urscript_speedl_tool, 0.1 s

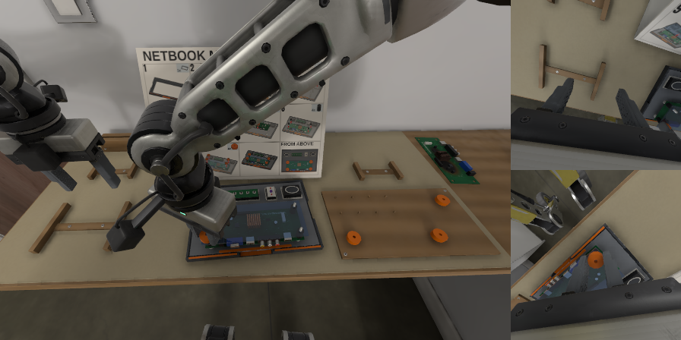R -86 336 160, 0 100 0, -90 0 43, 24. L -305 290 240, 0 100 0, 100 0 8, 70. Base. Head 4 47. Camera 1254, 0 73 68, 100 0 0

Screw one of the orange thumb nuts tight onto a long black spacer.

speedl(in_tool([0.000, 0.000, 0.000, 0.00, 0.00, 1.44]), a=5) # right
rq_move(255) # right
speedl(in_tool([0.000, 0.000, 0.000, 0.00, 0.00, 0.00]), a=5) # left
rq_move(92) # left
set_base([0.000, 0.000, 0.00])
set_head([0.00, 0.00])
